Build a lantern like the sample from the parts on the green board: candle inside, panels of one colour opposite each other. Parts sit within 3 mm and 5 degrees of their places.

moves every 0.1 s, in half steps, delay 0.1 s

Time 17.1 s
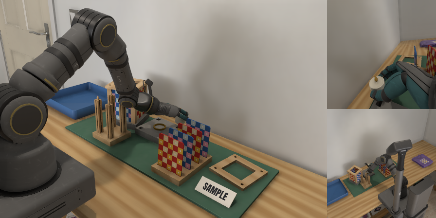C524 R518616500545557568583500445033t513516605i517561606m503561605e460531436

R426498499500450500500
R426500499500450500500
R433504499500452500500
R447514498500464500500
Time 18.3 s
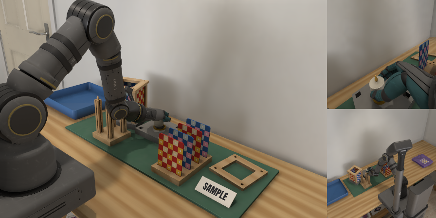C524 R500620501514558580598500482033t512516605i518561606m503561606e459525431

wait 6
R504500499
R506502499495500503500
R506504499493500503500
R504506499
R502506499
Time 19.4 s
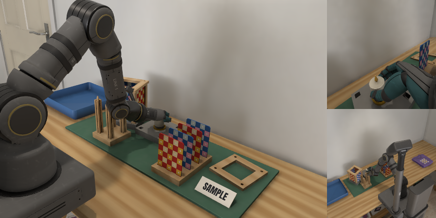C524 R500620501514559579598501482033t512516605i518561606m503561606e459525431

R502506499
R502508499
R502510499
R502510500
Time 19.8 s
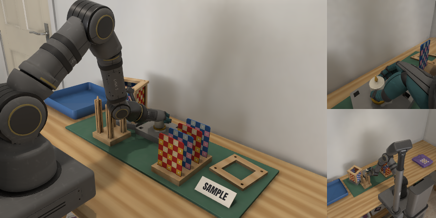C524 R500621500514560579598501482033t512516605i518561606m503561606e459526431

R502510500
R500508500
R500508498
R500506498
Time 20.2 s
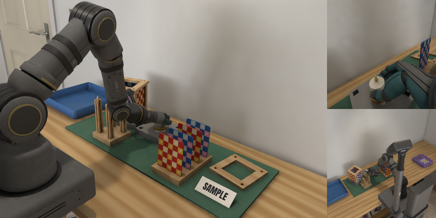C524 R501623501514560579598501482033t512516605i518561606m503561606e460527432

hold
R500500500
hold
hold
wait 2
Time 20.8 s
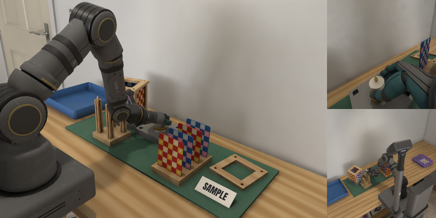C524 R501623500514560579598501482033t513516605i518561606m503561606e460527432

hold
R502498500t499507498i500496499
Rt500503500i500498500m500499500
Rt500499500i500501500m500501500
Rt500499500
R500498498t500498500i500502500m500502500
Rt500498500i500503500m500503500
Rt500495500i500505500m500506500
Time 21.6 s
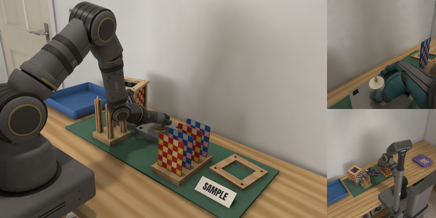C524 R501623500514560579598501482037t513513605i518563606m503563606e460527432

Rt500492500i500510500m500510500
Ri500508500
R499496494t500496500
R496486481m500502499
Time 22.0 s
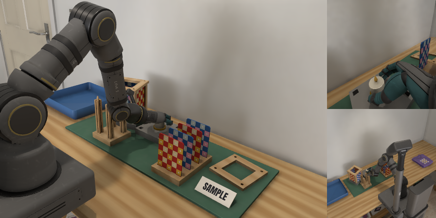C524 R501623500514560579598501482053t512506605i518572606m503572606e460527432

R493476468500496500500t500504500i500496500m500494500
R486470464500486500500t500510500i500490500m500489500
R479470466500474500500t500502500i500499500m500499500
R472474471500464500500t500499500i500500499m500499500
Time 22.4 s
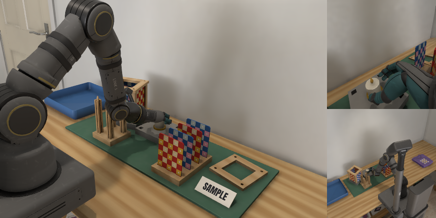C524 R499619496511560579599501486043t512511605i518567606m503566606e459523429

R467478476502456500500t500501499i500497499m500497499
R465480482502452500500i500495500
R465482484502450500500i500495500
R464482485502450500500t500505500i500497500m500498500
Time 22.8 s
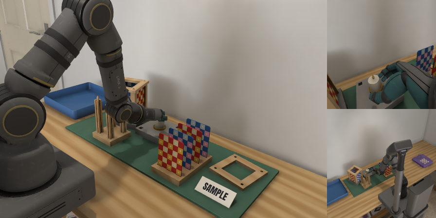C524 R493616493493560580600500509039t513512604i518565605m503563605e460519422

R465482484502452500500
R465482484502452500500t500500501
R466482486502452500500t501500500
R466482486501450502500t500504500i500497500m500498500
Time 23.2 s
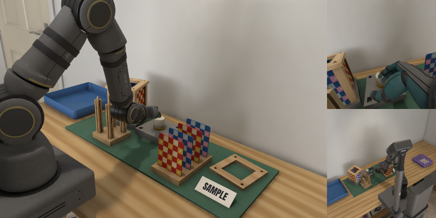C524 R487613490472559576594500534035t513515605i518562605m503562605e462517415

R466482486501450502500t500502500i499500500m500499500
R464482485501450502500i500500501m500501500
R464482487502450500500i500501500m500501500
R463486491502452500500
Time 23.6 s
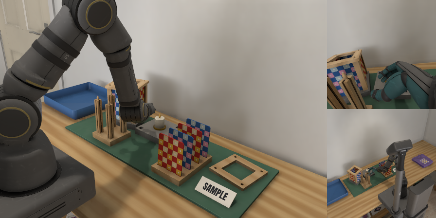C524 R481610488453558566582500558033t513517605i518562606m503562605e464516410

R464494498502458500500
R464506506500470502500
R469512511
R479512511
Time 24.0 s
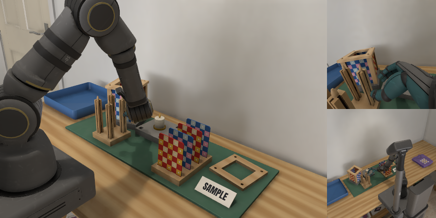C524 R474609487440558555568500574033t513517605i518562605m503562605e466516408

R490506506500498500500
hold
hold
R500500500
hold
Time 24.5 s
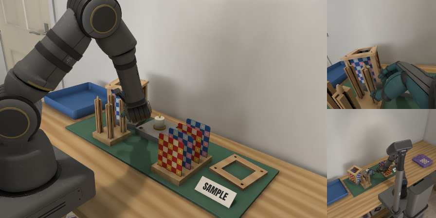C524 R472610488439558554566500575033t513517605i518562605m503562605e466517409

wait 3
R494506509
R488514516500498500500t500504500i500498500m500497500
R485518521t500506500i500496500m500495500
R483520521i500496500
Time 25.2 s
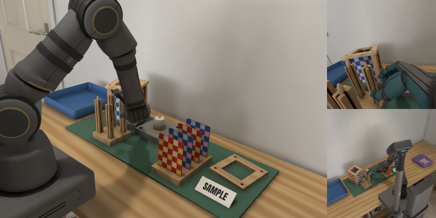C524 R471612490439558554566500575031t513518605i518561605m503561605e467518410

R481518518t500505500i500496500m500495500
R482516516t500505500i500496500m500495500
R487512511t500505500i500496500m500495500
Rt500505500i500496500m500495500
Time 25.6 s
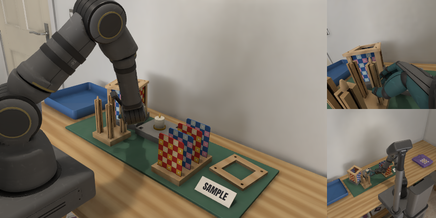C524 R468615493438558554566500575019t513524605i518556605m503555605e468520413

Ri500496500m500497500
Rt500500499i500496500m500501500
Rt500505498i500499499m500498499
Rt500509498i500497499m500497499
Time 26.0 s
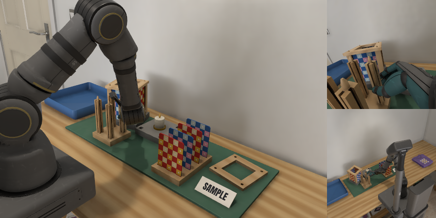C524 R468615493438558554566500575016t513525605i518553606m503554606e469521413

Rt501513496i500495498m500495498
hold
R500496500t500510497
R500480500t500508498
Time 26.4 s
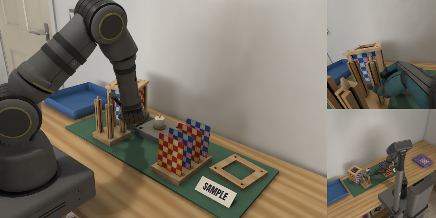C524 R468615493438558554566500575014t513527604i518554605m503553605e469521413

R502462500i499496499
R510446500t500507498m500496499
R522442503
R550456516t500507498
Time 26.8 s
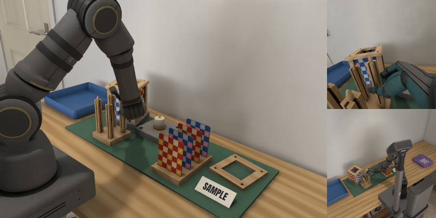C524 R469610493438558554566500575014t513527605i517554605m503553605e466518412

R577474530t500506498m501497499
R598488554i500497499
R604492572
R603490586t500506499
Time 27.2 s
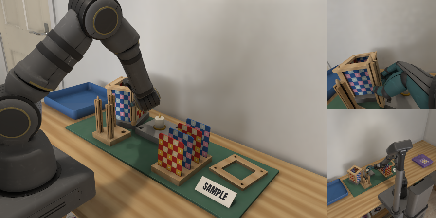C524 R480605499438558553565500576014t513526604i517553605m504553606e466518411

R597488593
R588486590
R575488583
R551502561
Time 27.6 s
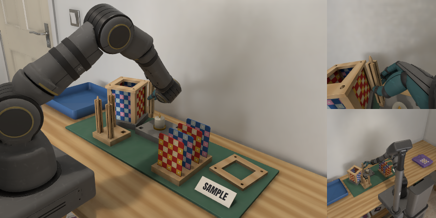C524 R493604511438558553565501576015t513526605i517553605m504553606e472527418

R530516538
R514518518
R506512508
hold
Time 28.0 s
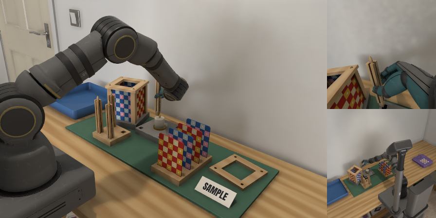C524 R500605519438558553565501576014t513526605i517553605m504553606e473534424

hold
hold
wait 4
R500500498500498500500
R503504497502494500500
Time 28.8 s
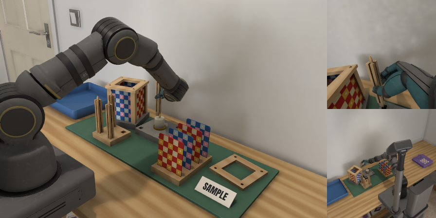C524 R500606519438558554566500575014t513526605i517553605m504553606e474534424

R505508495502492499500
R505512497
R503512497
R500512498500498500500
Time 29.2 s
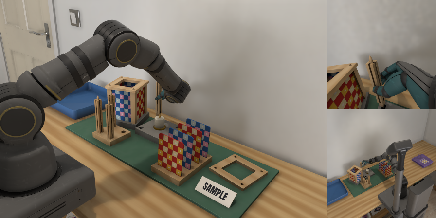C524 R501607519437558552563499578014t513526605i517553605m504553606e474536424

R500512498
R500512500
R500512500
R500512500
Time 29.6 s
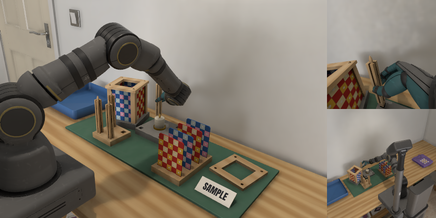C524 R501609518436558551563499578014t513526605i517553605m504553606e475538425

R500512500
R500512498
R500512498
R500512498
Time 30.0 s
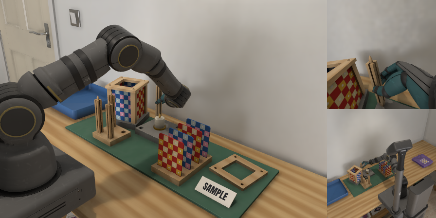C524 R500611518436558551563499578015t513526605i517553605m504553606e476539425

R502512500
R502512500
R500512500
R500514500
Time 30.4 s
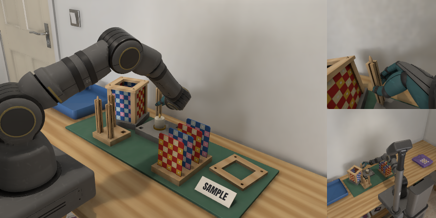C524 R501613518436558551563499578015t513526605i517553605m504553606e476540425

hold
R500506498
R500504498
hold
R500498500
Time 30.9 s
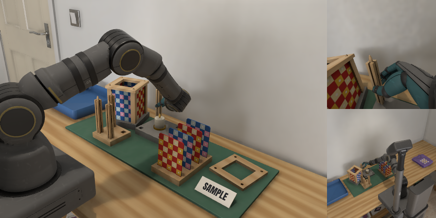C524 R501615518436558552562499578014t514526605i517554605m504553606e476541426

R500498500
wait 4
Rt499504499i500499500m500498499
R500498500t500501500i500499500m500499500
Rt500499500i500501500m500501500
Rt500498500i500501500m500502500
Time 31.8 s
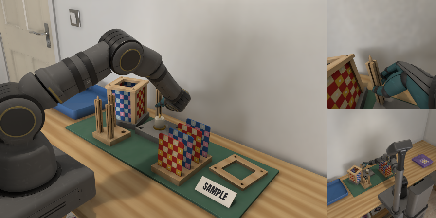C524 R501614518436558551563499578016t514526605i517554605m504554606e476541426

Rt500498500i500503500m500503500
Rt500497500i500503500m500503500
Rt500492500i500508500m500507500
hold
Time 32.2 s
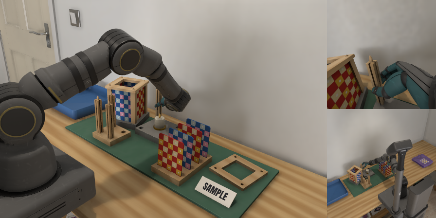C524 R501614518436558551563499578021t513523605i517557605m504557606e476541426

Rt499494499i500504500
R505496495
R515486487
R524476475
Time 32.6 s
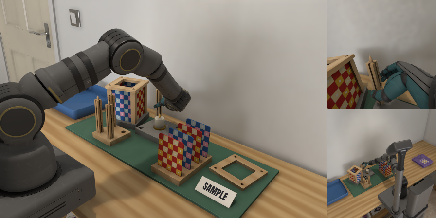C524 R501614518436558551563499578033t513516604i518562605m504562606e476541426

R533464456501500502500
R526460440503502505500
R503460425504504507500
R470470419504504507500
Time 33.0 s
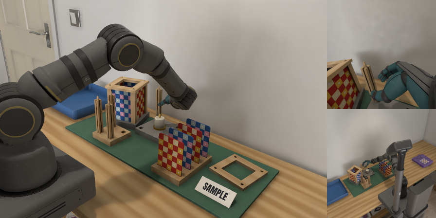C524 R505609512436556552563499578034t513516604i518562605m504562606e476538423

R430484432
R399498449501502502500
R379508463
R369510471
